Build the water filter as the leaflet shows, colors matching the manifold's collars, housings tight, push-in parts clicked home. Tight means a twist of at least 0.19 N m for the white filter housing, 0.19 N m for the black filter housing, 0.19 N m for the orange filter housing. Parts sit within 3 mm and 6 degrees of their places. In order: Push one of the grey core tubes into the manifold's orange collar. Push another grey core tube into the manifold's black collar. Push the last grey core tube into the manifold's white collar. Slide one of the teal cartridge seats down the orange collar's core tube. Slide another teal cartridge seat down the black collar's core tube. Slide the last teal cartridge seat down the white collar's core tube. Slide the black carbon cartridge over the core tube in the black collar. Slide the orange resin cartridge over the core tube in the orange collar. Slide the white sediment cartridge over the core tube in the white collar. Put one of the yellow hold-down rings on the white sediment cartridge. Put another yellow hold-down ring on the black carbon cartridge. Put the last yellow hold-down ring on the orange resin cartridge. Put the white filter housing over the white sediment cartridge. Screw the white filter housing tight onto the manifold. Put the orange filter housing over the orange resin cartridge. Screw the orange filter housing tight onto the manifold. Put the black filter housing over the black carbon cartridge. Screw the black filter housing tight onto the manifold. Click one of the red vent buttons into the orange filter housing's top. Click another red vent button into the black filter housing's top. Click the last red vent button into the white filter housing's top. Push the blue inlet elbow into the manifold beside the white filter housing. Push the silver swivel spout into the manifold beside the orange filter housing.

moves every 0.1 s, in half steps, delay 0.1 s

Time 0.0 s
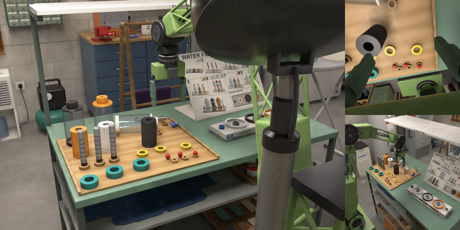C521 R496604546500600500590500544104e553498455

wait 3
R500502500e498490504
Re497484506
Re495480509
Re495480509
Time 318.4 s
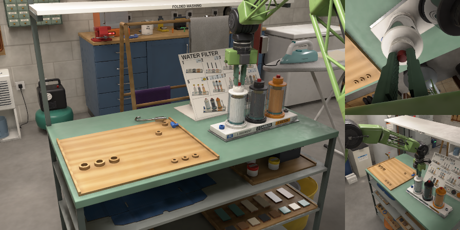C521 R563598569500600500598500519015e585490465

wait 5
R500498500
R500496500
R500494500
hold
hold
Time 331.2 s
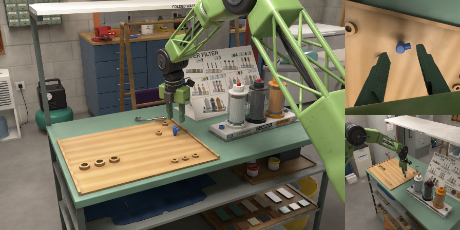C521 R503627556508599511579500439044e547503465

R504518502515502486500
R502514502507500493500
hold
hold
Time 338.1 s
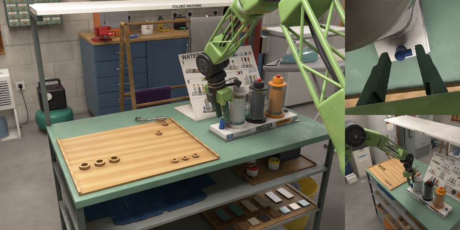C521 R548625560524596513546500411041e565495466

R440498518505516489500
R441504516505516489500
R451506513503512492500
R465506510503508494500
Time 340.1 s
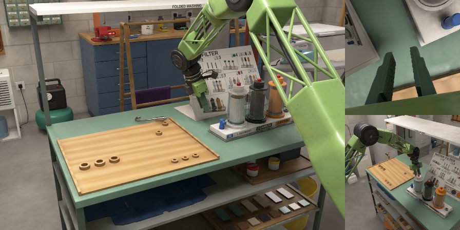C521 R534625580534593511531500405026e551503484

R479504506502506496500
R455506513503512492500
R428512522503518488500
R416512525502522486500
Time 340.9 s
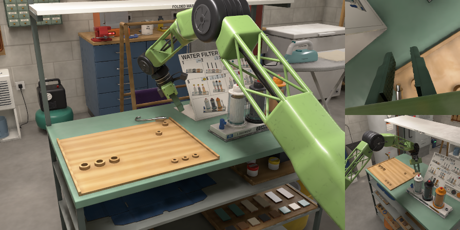C521 R508629587550587503507500400026e531523493

R414514523500522484500
R422514520501522486500
R439518515501518488500
R461528510499512490500
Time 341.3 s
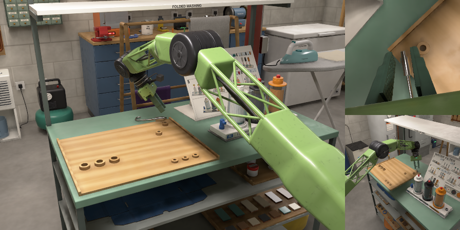C521 R490631592559581495491500400026e516548501

R485524506499506494500
R494514503
hold
hold
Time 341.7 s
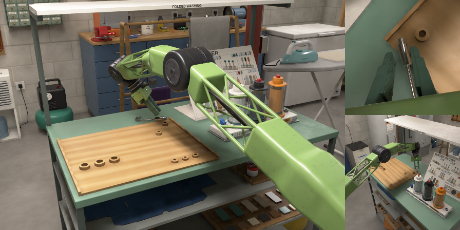C521 R487635593561579492487500401026e511561504

R502502500
R506512499
R510524499500498500500
R510528499500496500500
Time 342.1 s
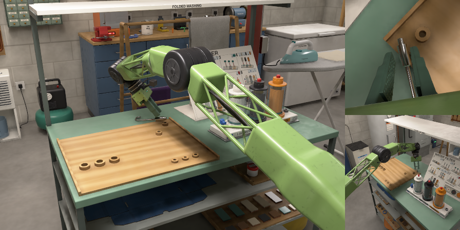C521 R488638593561579492487500401026e511561504

R508522497
R506518497
R506516499
R504508500
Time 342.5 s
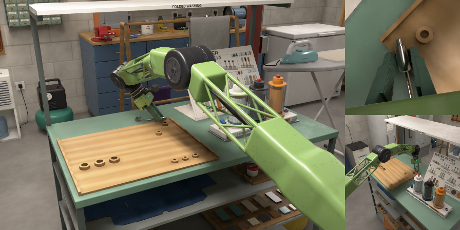C521 R489642592561579493489500401026e512560504

hold
R500502500500500500474
hold
hold
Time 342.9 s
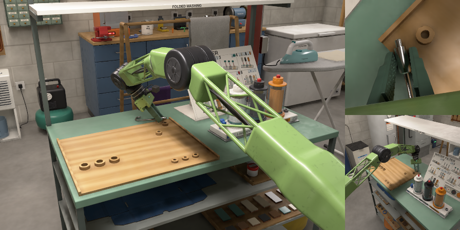C521 R489643592561579493489500401017e512561504

hold
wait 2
R500490500
R500478498500500504500
R497470490501504514500
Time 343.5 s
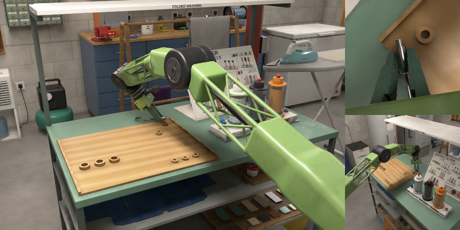C521 R490642592562579493489500401017e512560504

R496468480503508526500
R495474474506510534500
R493480475506510538500
R493484475506510538500
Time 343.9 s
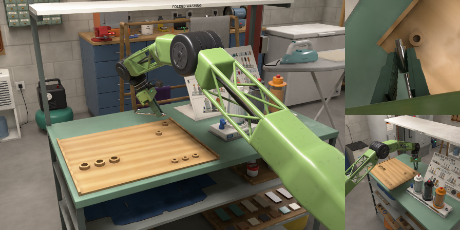C521 R489636588545589493483501401017e520541499

R493484475506510540500
R491482473508512539500
R491482475510512537500
R491486477510510537500
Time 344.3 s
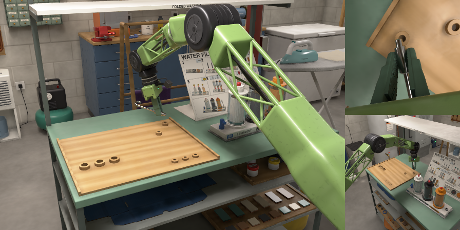C521 R487633582519598496475500403017e530524493

R491486477510510537500
R493488477510510539500
R493488477512510537500
R494490479512510537500
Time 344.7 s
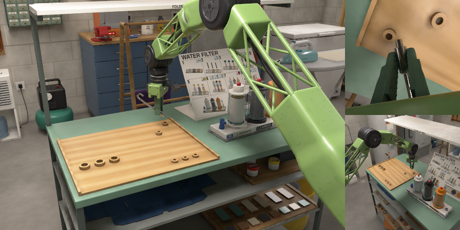C521 R485630578495600502469500405017e537513487

R491494477512510537500
R494494481514510537500
R494496481514510535500
R496498482511508529500
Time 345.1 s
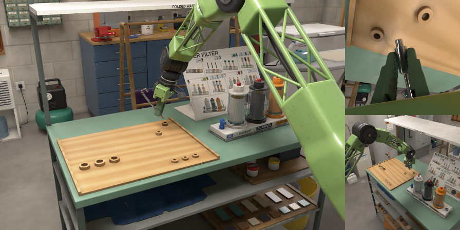C521 R484629573467593514461500408017e547500480

R497500486510506523500
R497498488510506521500
R497500488510506519500
R499500490508506517500
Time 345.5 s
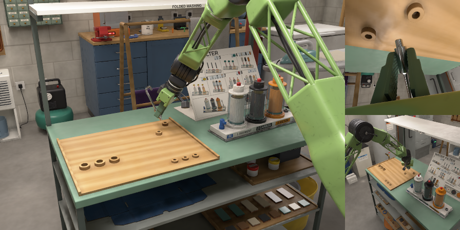C521 R483628570454586522457500410017e550498478

R499500490508506517500
R499500490508504517500
R497500490508504517500
R497500490510506517500
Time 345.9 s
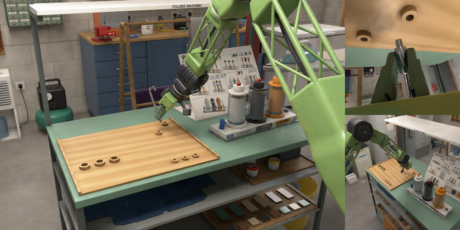C521 R483629568445578529453500412017e552496477

R499500490510506517500
R499500490510504515500
R499502488510504517500
R497504486512506521500
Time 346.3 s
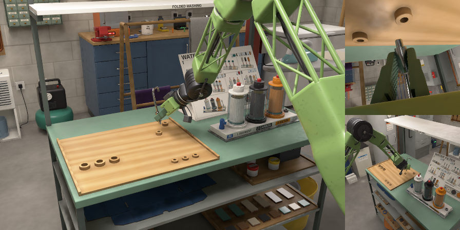C521 R482629565436567537449500414017e553495477

R499504486514508523500
R501510488512508521500
R501518490510506517500
R502520496507504511500
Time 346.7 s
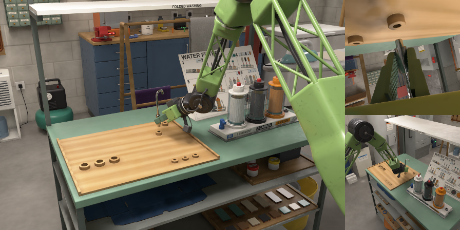C521 R482630563430555546445500416017e552497478

hold
hold
hold
hold
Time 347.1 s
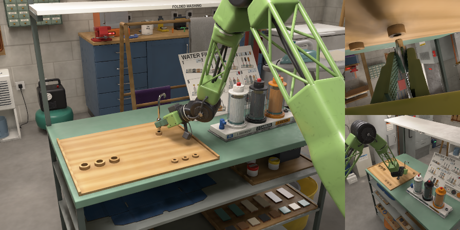C521 R482632562428550549444500417017e551500481

R500502500
R498506500
R498510500
R498510500
R500510500
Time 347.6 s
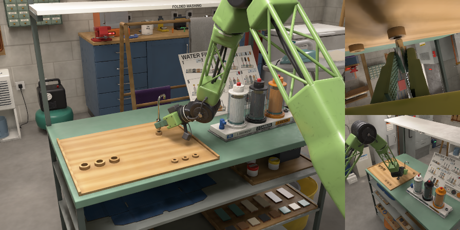C521 R482634562428550549444500417017e550500482

R500510500
R500510500
R500508500
R500510500
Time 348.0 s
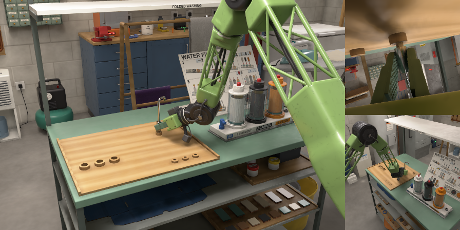C521 R482636562428550549444500417017e550502483

R500510500
R500510500
hold
R500500500
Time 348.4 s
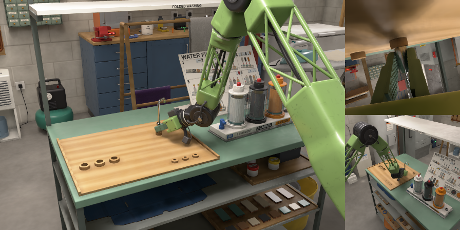C521 R482637562428549549444500417017e549503484

hold
hold
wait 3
R500500500500500500510
R500500498500500500505
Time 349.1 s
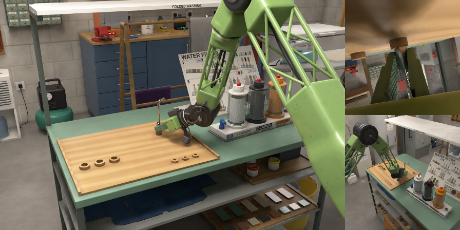C521 R482637562428550549444500417017e549503484

hold
R500500500
R500500502500500500508
hold
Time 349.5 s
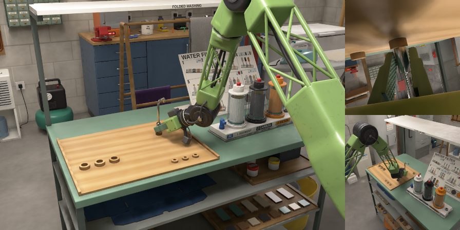C521 R482637562428550549444500417022e549503484

hold
hold
R502498498
R509484493
R517466488
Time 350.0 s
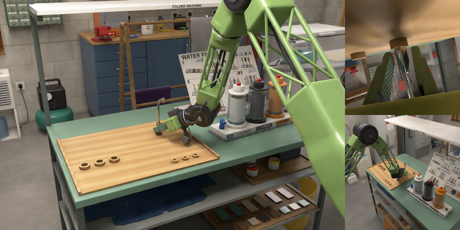C521 R482637562428550549444500417030e550502483

R523448486
R526444479500498500500
R526462457500488500500
R519486438500478500503
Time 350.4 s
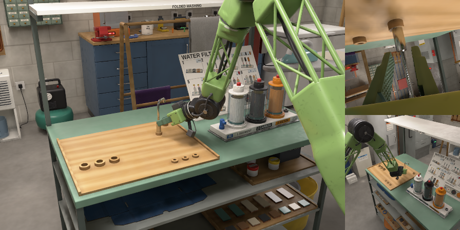C521 R487626558427550548445500416030e556493476

R514508426500472500500
R512516422500468500500
R510522425498468500500
R510522428498470500500
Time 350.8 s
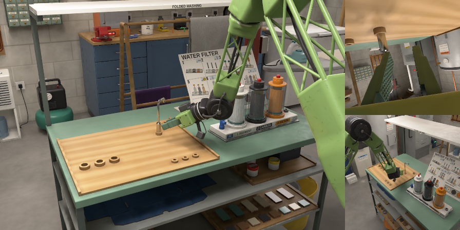C521 R491628542419550532463500407033e560492476

R508516441500476500500
R505512457500482500500
R501508476
hold
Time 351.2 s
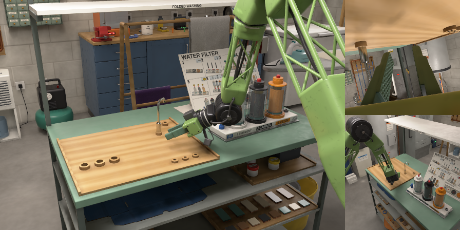C521 R492631531416550520477500403033e561493477

hold
hold
B500500499
B498500489
B496499474
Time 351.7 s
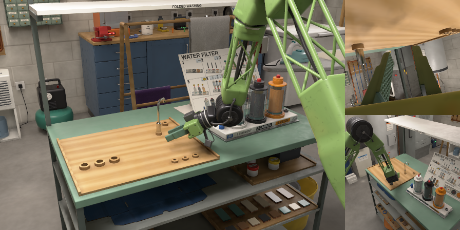C521 R493631531416550520478500403033e562493477

B494499462
B495499462
B497499475
hold
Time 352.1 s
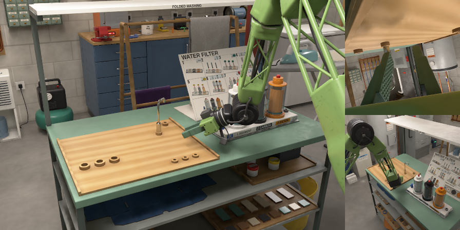C521 R512631539418550528468500405033e576493479

hold
hold
hold
hold
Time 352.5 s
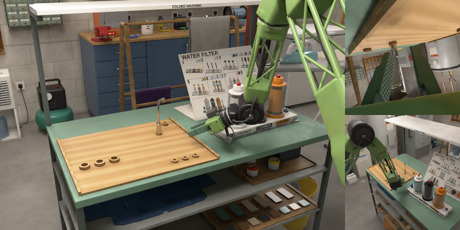C521 R513631540418550528467500405033e576493479

hold
R494484499500490500500
R485464496500480500500
R479446494500472500500
R473438495500466500500
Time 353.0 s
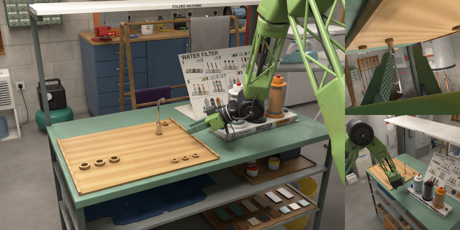C521 R511626539416550520476500403033e577490476

R472438497500462500500
R472440499500460500500
R472444503500460500500
R471450507500462500500
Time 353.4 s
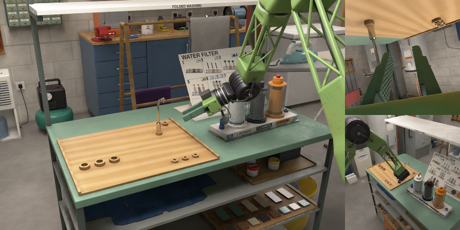C521 R505613539414550496504500400033e577488474

R467456512498462500500
R463460516498462502500
R462468522500462502500
R461476528500462502500
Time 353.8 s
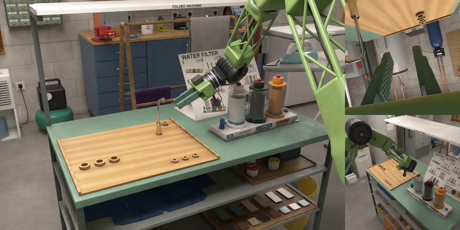C521 R499604541417550475529500404033e573492477

R457484535500462500500
R454492541500462500500
R452498543500462502500
R455504545498464502500
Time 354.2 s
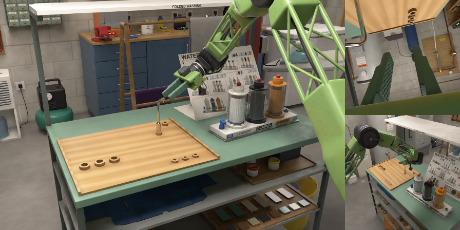C521 R489600549430551451557500418033e563507490

R463514534498472502500
R476524523498482502500
R489516511500492502500
hold
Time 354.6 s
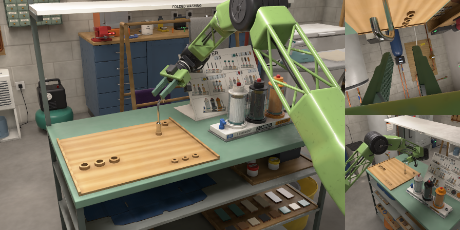C521 R482603556440550438572500430033e556519499

R498500498
hold
hold
hold
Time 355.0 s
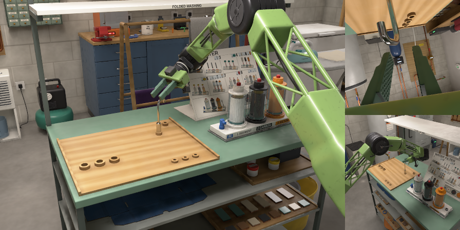C521 R482604556440550438572500430033e556519499

R500518500
R500538500
R500550502
R502548500
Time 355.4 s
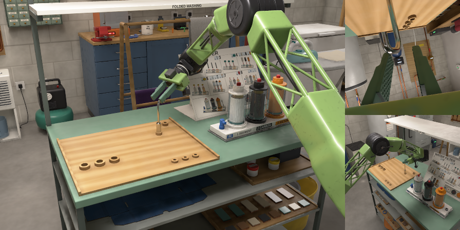C521 R482609556440550438572500430033e555522501

R502548500500498500500
R500550500
R500552500
R500550500
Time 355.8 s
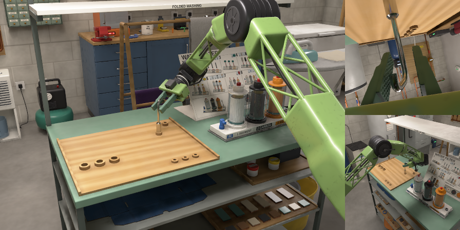C521 R482620556440550438572500431033e554527504

R500550500
R500550500
R502542500
R502538500
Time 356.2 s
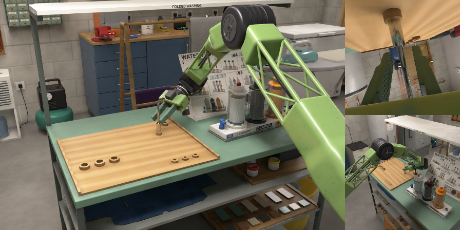C521 R482629556440550438572500431033e553532506

R500530500
R498522500
R500512500
hold
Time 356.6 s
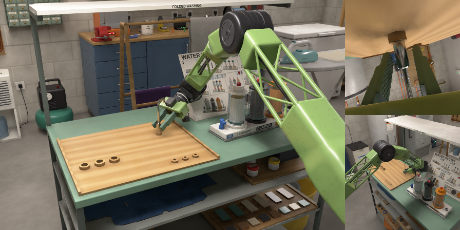C521 R482636556440550438572500431033e552535508

hold
R500498500500500500467
hold
R500500500
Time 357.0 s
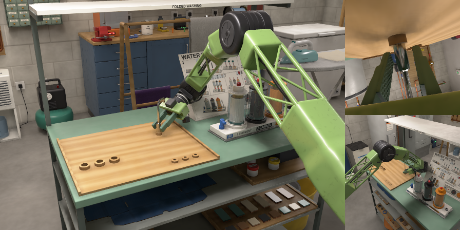C521 R482636556440550438572500431032e552535508

hold
hold
hold
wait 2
R500484500
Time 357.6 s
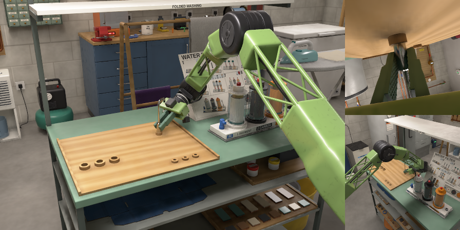C521 R482636556440550438572500431017e552535509

R504464504
R526442513500510500500
R549434529500522500500
R571432539500532500500
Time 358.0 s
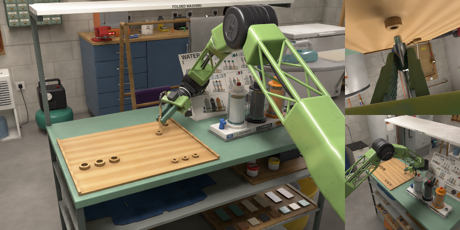C521 R488626559435550442567500426017e558528506

R577436544500536500500
R581438546500536500500
R581438546500536500500
R581440546500536500500
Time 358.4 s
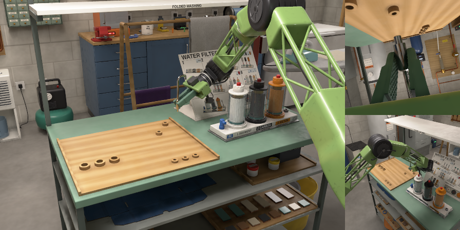C521 R502614567424550459548500412017e571518502

R583440547500536500500
R586444549500538500500
R590448549500538500500
R592454549500538500500
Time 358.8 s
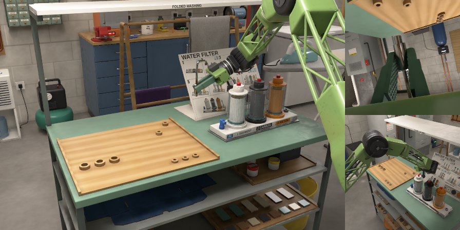C521 R520601578415550481522500402017e585507496

R592460551502538500500
R592464551502538500500
R596468550500538500500
R598474548500538500500
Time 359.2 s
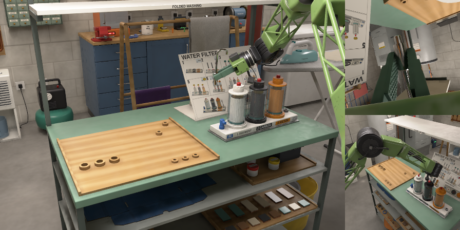C521 R540593588413550505494500400017e598499489

R598480548500538500500
R598482548500538498500
R601486546500540498500
R601488544502540500500
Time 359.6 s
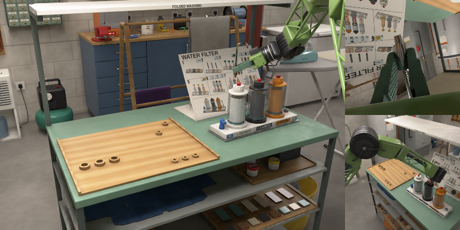C521 R564588600419550532463500407017e610493483

R603492541502538500500
R605496537500538498500
R606500531500538500500
R609504525500540500500
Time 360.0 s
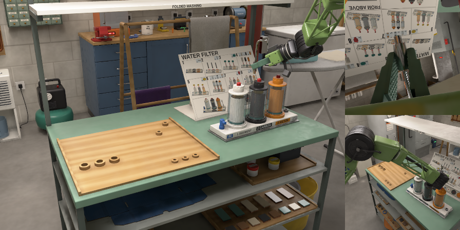C521 R584587607429550550442500419017e616491480

R613510518500540498500
R613514508498538496500
R613522502496538496500
R606540491493538495500
